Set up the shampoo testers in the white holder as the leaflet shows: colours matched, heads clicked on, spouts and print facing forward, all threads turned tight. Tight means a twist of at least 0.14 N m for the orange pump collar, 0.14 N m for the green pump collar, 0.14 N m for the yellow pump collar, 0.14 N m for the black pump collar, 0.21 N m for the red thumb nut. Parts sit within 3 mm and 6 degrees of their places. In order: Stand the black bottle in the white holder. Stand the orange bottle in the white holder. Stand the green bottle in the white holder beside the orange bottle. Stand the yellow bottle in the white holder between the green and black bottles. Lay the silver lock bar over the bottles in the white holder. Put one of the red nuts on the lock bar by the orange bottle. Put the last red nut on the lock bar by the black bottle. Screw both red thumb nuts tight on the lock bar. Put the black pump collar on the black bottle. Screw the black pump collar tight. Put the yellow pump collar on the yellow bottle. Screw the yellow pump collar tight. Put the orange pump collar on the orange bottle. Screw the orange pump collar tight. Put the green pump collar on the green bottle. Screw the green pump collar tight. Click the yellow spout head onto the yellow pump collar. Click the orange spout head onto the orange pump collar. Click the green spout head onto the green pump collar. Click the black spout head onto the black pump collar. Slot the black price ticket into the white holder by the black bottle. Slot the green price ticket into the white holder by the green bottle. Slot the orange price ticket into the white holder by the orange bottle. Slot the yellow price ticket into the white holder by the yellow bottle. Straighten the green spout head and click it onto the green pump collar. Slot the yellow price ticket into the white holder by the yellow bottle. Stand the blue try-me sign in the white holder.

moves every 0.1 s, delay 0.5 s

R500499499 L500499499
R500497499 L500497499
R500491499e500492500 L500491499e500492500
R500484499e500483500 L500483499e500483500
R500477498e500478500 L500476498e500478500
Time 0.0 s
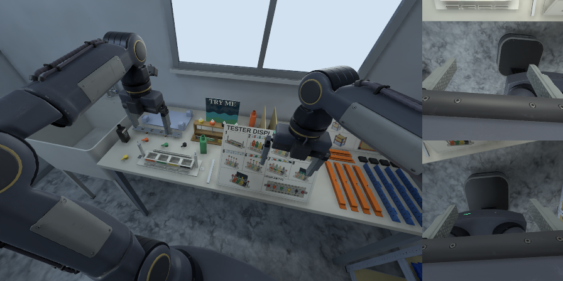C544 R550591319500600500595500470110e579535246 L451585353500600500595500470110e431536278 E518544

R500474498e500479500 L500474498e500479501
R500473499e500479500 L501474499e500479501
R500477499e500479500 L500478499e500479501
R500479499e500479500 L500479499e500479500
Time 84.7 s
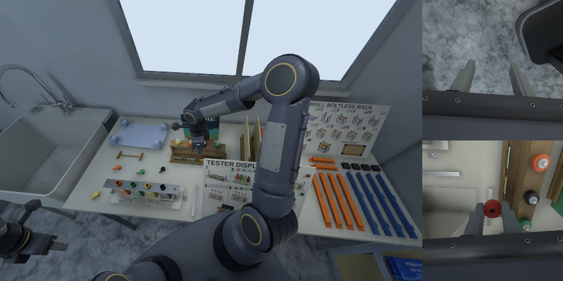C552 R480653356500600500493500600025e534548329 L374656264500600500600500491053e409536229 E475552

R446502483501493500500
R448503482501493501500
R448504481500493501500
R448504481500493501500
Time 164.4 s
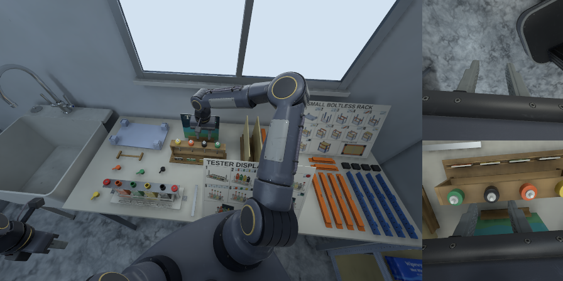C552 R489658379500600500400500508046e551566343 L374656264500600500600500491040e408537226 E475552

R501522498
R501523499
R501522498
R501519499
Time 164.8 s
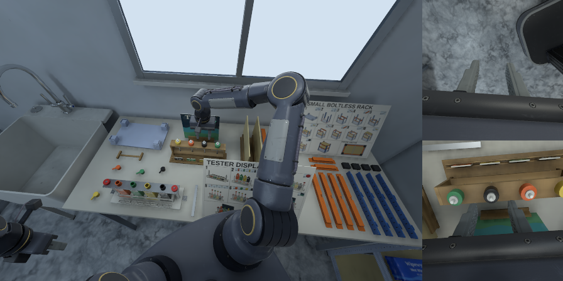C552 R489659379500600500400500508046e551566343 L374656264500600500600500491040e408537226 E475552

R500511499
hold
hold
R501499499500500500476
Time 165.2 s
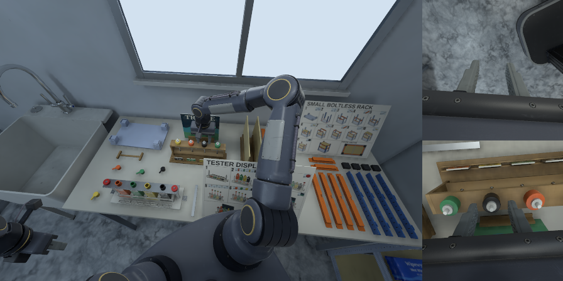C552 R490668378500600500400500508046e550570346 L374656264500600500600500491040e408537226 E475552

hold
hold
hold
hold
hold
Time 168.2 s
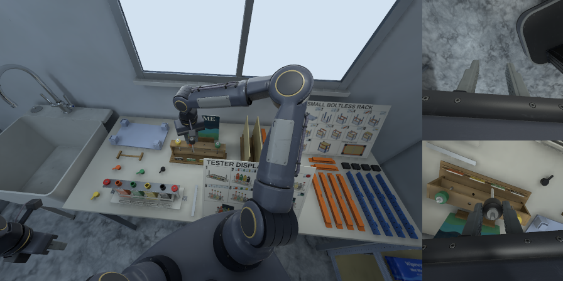C552 R474642357500600501410500457029e546558338 L374656264500600500600500491040e408537226 E475552

R469499456500472500500
R471499458500473501500
R476499465499478500500
R483499475499484500500
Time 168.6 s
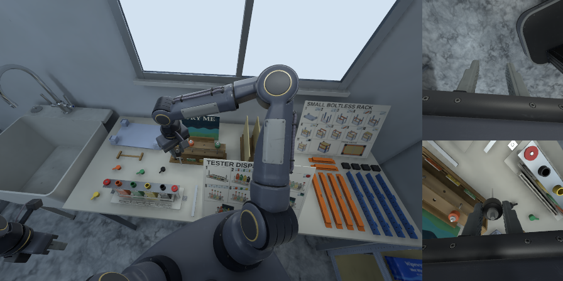C552 R461640339500600500436500423029e536560340 L374656264500600500600500491040e408537226 E475552

R492500487500492501500
R498500495500497501500
hold
hold
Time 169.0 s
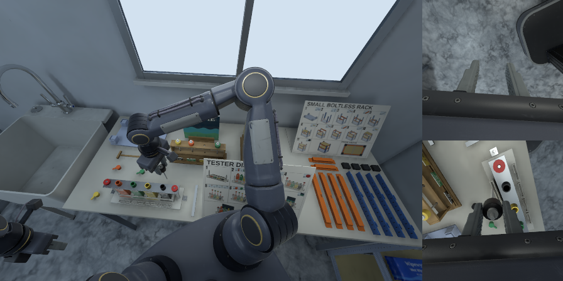C552 R449640322500600500469500405029e523562341 L374656264500600500600500491040e408537226 E475552

hold
hold
hold
hold
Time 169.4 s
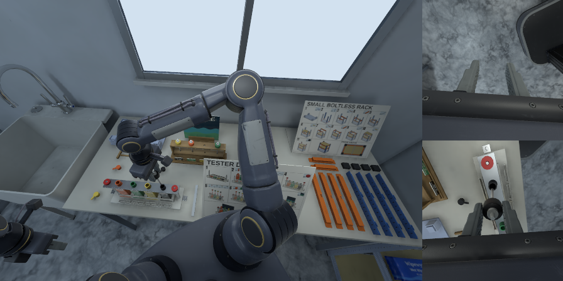C552 R447640319500600500476500403029e520563341 L374656264500600500600500491040e408537226 E475552

hold
R502502499
R502505499
R502514499
R502523499e495512507
R502529499e493515508
R502530500e492515507
R501531499
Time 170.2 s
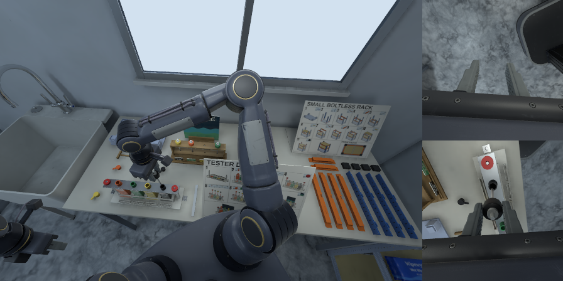C552 R447641319500600500476500403029e520563341 L374656264500600500600500491040e408537226 E475552

R501532499
R501525499
R502518499
R501509499
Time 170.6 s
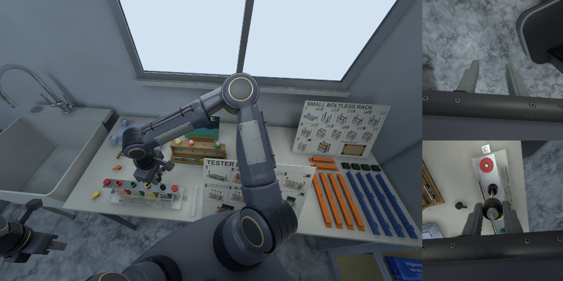C552 R447651319500600500476500403029e517568343 L374656264500600500600500491040e408537226 E475552

R501502500
hold
hold
R501500499
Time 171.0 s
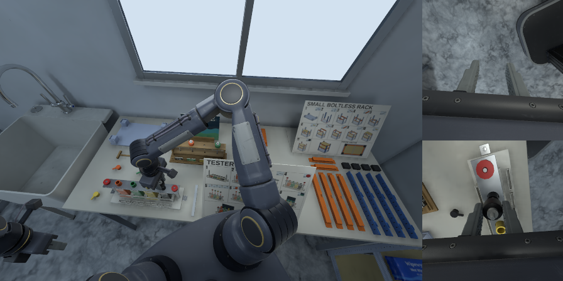C552 R447663319500600500476500403029e514573345 L374656264500600500600500491040e408537226 E475552

R501501499
R501503499
R501504500
R501504500
R502503500
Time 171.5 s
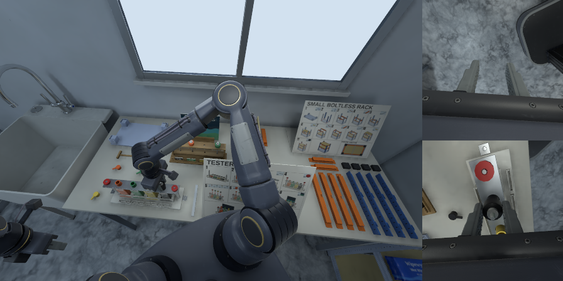C552 R447664319500600500476500403029e513574346 L374656264500600500600500491040e408537226 E475552

R502502499
hold
R501501500
hold
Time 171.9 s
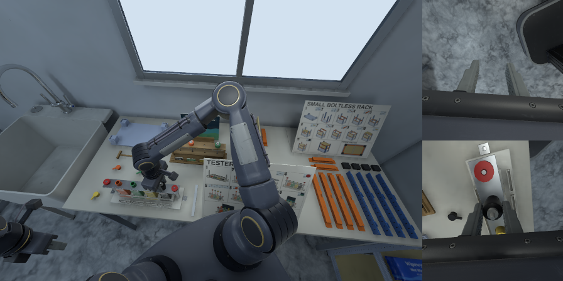C552 R447666319500600500476500403029e513574346 L374656264500600500600500491040e408537226 E475552

R501499500
hold
hold
hold
hold
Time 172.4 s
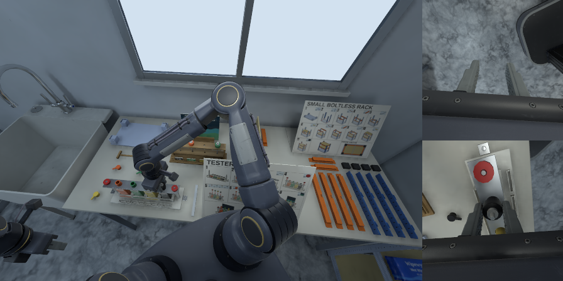C552 R447666319500600500476500403029e513575346 L374656264500600500600500491040e408537226 E475552

hold
R502500499501504500500
R502500499501524500500
R502500500501545500500
R501500500500556500500
R501500500500558500500
R501500500501559500500e495488490
R501500500501558500500
R502500500500559500500
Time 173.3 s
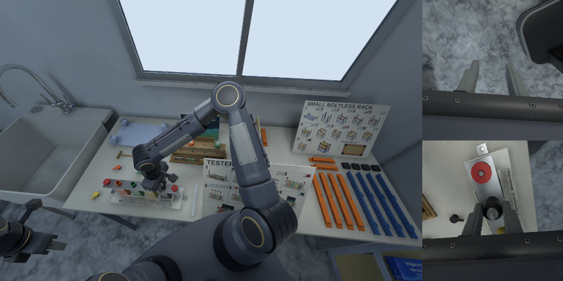C552 R447667319500600500455500411029e512572344 L374656264500600500600500491040e408537226 E475552

R502500500500559500500
R501500500500558500500
R501500500500559500500
R501500500500558500500
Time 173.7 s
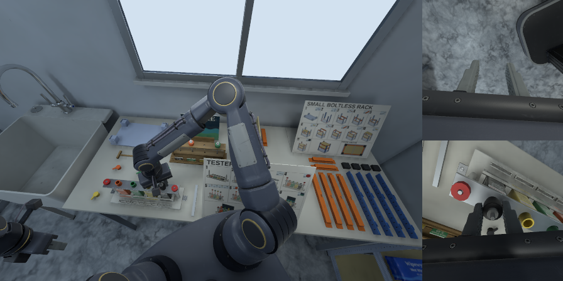C552 R447666319500600500401500484029e510566340 L374656264500600500600500491040e408537226 E475552

R501500500501558500500
R501500500501559500500e492489486
R501500500501558501500
R501500500500559501500
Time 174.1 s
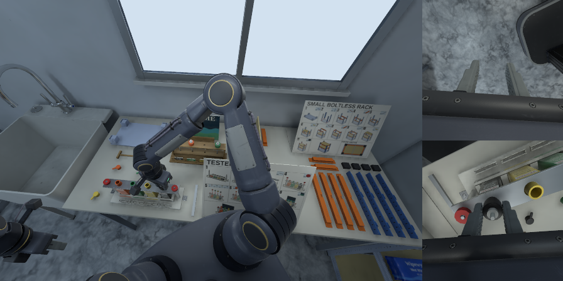C552 R447667319500600500417500557029e507560334 L374656264500600500600500491040e408537226 E475552

R501500500500559500500
R501500500501558500500
R501500500501559500500
R502500500501558501500
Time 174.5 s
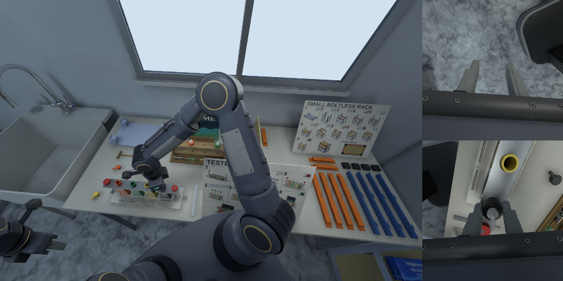C552 R447667319500600500487500599029e504555327 L374656264500600500600500491040e408537226 E475552

R502500500501558500500
R502500500500559500500
R501500500500559500500
R501500500500558500500
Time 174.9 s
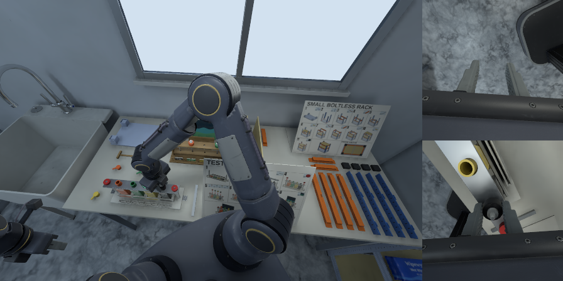C552 R447667319500600500574500567029e500551319 L374656264500600500600500491040e408537226 E475552

R501500499501559500500e489497480
R501500499501558500500
R501500500501558501500
R501500500501558501500
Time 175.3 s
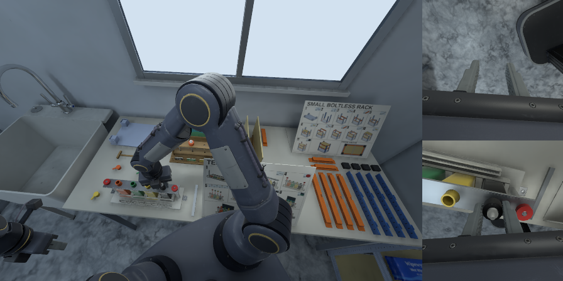C552 R447667319500600500600500500029e496548310 L375656264500600500600500491040e408537226 E475552

R501500500501558501500
R502500500501558501500
R502500500501554500500e483504469
R501500500501534500500e486504475
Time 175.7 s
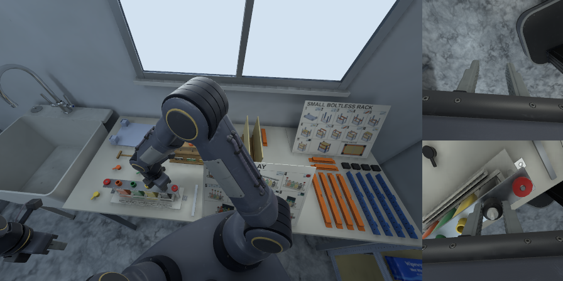C552 R447667319501600500565500424029e492546302 L375656264500600500600500491040e408537226 E475552

hold
hold
hold
R502500500500500500511
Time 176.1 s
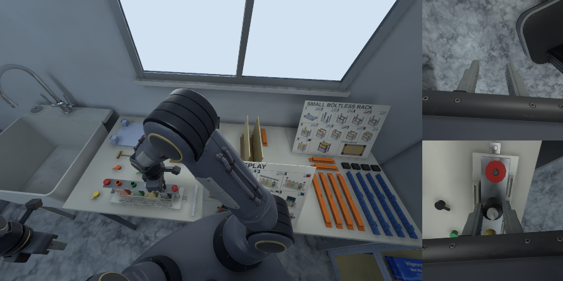C552 R447667319500600500477500403029e486547291 L374656264500600500600500491040e408537226 E475552

hold
hold
R501500500
hold
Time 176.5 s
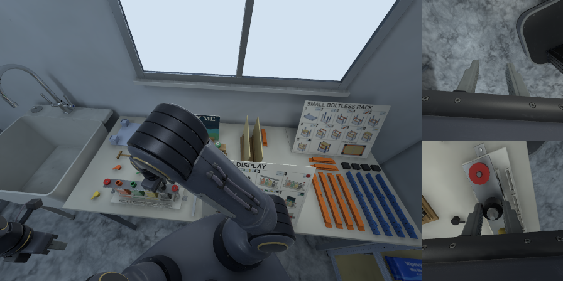C552 R447667319500600500467500406029e485547288 L375656264500600500600500491040e408537226 E475552

hold
R501499499500487500500
R502499499500463500500
R502499500500446500500
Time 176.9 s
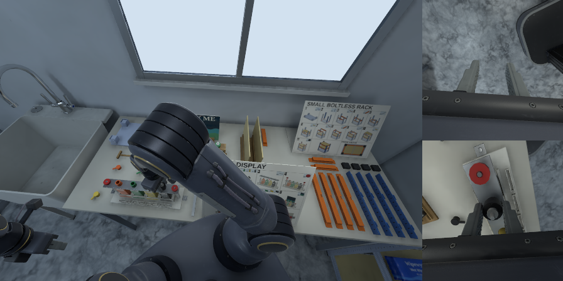C552 R447667319500600500467500406038e485547288 L375656264500600500600500491040e408537226 E475552

R502499500500439500500
R501499500500438500500
R501499499500438500500
R501499499500439500500
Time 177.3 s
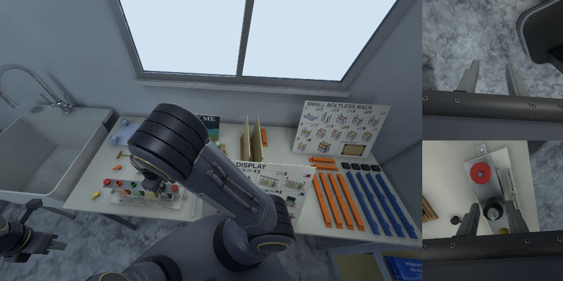C552 R447667319500600500480500402040e486547291 L375656264500600500600500491040e408537226 E475552

R501499499500440500500
R501500500499440500500
R501500500499439500500
R501500500500439500500
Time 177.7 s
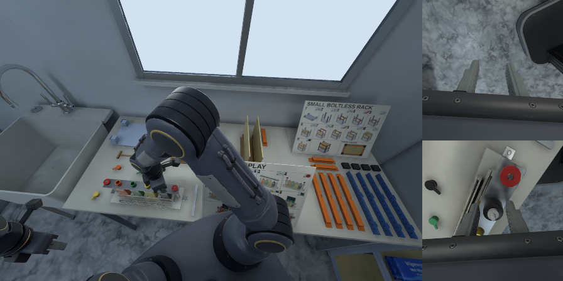C552 R447667319500600500563500422040e491546300 L375656264500600500600500491040e408537226 E475552

R501499499500440500500
R502499499500440500500
R501499500500438500500e512510524
R502500500500438500500
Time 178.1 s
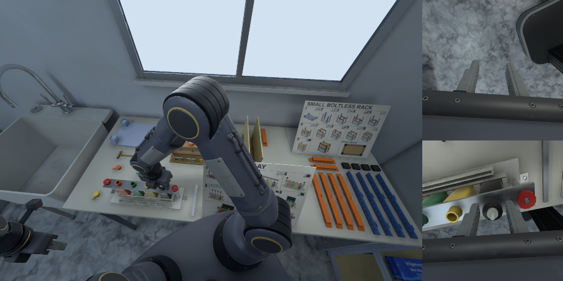C552 R447667319500600500600500500040e495548310 L375656264500600500600500491040e408537226 E475552

R501500500500440500500
R501500499500439500500
R501499499500440500500
R501499499500440500500
